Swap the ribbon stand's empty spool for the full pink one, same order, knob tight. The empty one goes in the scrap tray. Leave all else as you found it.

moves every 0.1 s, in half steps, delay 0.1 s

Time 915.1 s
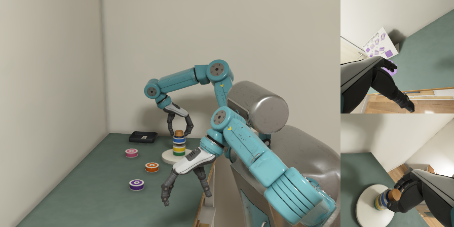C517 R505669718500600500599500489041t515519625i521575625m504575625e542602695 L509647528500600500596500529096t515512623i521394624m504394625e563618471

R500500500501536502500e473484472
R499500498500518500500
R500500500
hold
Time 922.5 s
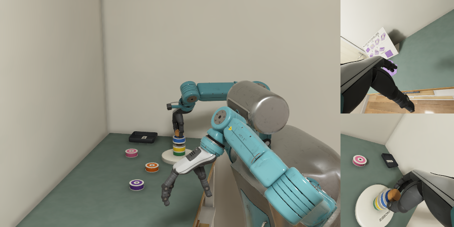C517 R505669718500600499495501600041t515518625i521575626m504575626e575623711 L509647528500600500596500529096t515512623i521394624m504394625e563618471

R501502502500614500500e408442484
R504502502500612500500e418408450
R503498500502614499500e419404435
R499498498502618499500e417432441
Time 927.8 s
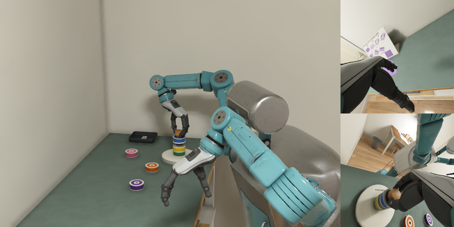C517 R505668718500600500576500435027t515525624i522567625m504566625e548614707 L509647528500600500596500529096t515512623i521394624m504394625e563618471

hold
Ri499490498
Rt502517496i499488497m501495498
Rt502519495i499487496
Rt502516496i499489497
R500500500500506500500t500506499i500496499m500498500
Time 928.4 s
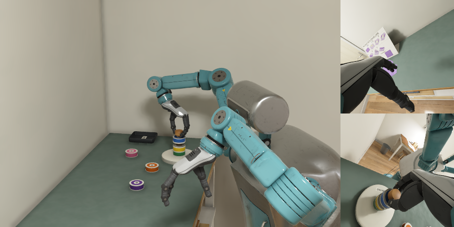C517 R505668718500600500581500441027t515525624i521567625m504566625e547613707 L509647528500600500596500529096t515512623i521394624m504394625e563618471

R500500500500514500500t500499500i500501500m500501500
R502500499501534502500t500499500i500502500m500502500e508494497
R502500499501558502500t501498500i500502500m500502500
R500500500500586500500t501498500i500503500m500503500e535504505
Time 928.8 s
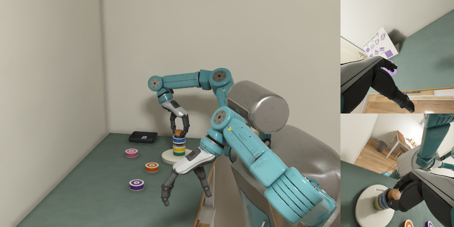C517 R505668718500600501569501428031t514522625i521569626m504568625e549613706 L509647528500600500596500529096t515512623i521394624m504394625e563619471

R501500502500608500500t501496500i500505500m500506500e565524520
R500500500500620500500t501495500i500505500m500506500e596544528
R500500497498622501500t500498500e611556525
R499500498498622501500e617560513
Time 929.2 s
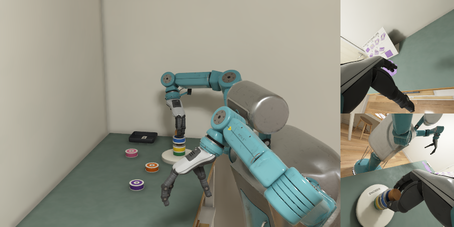C517 R505668718500600501499501400040t516518625i521574626m504574625e567620711 L509647528500600500596500529096t515512623i521394624m504394625e563618471

R499500498500622500500e616562501
R500498500500622500500e609564491
R499498498498622501500e596560483
R497498500498614501500e577550480
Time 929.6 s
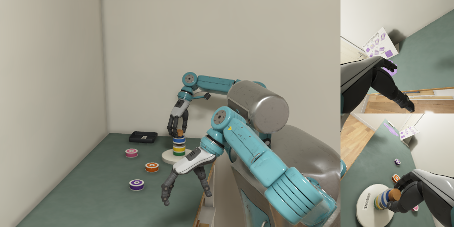C517 R505669718501600501422501437041t515519625i521575626m504575626e589633710 L509647528500600500596500529096t515512623i521394624m504394625e563618471

R497498500498604501500e558522474
R498498501498596501500e539514479
R500498500498586501500e525516490
R498498501500572503500e510518500
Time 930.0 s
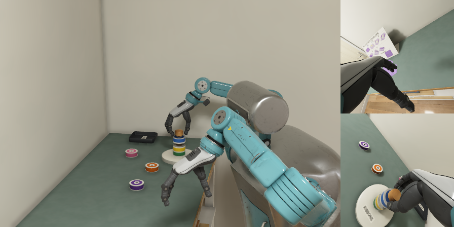C517 R505668718501600500400501505041t515519625i521575626m504575626e598637706 L509647528500600500596500529096t515512623i521394624m504394625e563618471

R498500501500550500500e499514506
R500500500500528500500e495512506
hold
hold
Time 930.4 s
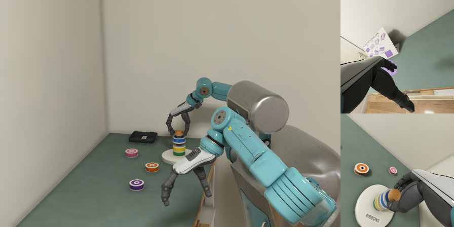C517 R505668718500600500407500536041t515519625i521575626m504575626e598640707 L509647528500600500596500529096t515512623i521394624m504394625e563618471

hold
hold
Rt500507500i500494500m500494500e496508505
R500500500500498500500
Ri500494500
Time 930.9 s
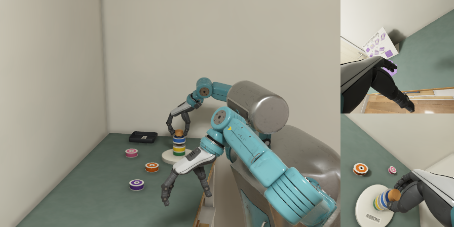C517 R505668718500600500407500536036t515521625i521572626m504572626e597641708 L509647528500600500596500529096t515512623i521394624m504394625e563618471

R500500500500498500500t499500500i500494500m500494500e497510502
R498500501500494500500i500499500m500494500e495520506
R498502501500484500500m500497500e491532511
R500500500500462500500t501510498i500495499m500499499e477560523
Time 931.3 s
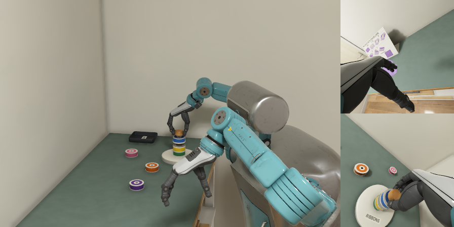C517 R505668718500600500405500532030t515522625i521568626m504566626e596645709 L509647528500600500596500529096t515512623i521394624m504394625e563619471

R502500499499438498500t501518496i500490497m500498498e457582533
R502502499499416498500t501514497i500492498m500498498e444572532
R500500500500402500500t500514497i499491498m500496499
R500500500500396500500t500516496m500496498
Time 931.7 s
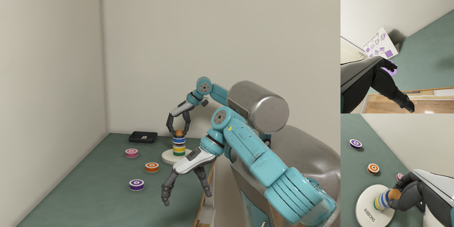C517 R505668718500600500401500485027t516524624i522567625m504567625e586658715 L509647528500600500596500529096t515512623i521394624m504394625e563619471

R500500500500396500500t500517495i499489497m501495498
R500500500502394499500t500519495i499488496m501494498e432476521
R500500500502394499500t500520494i500487496e437446515
R502500499500396500500e443426509
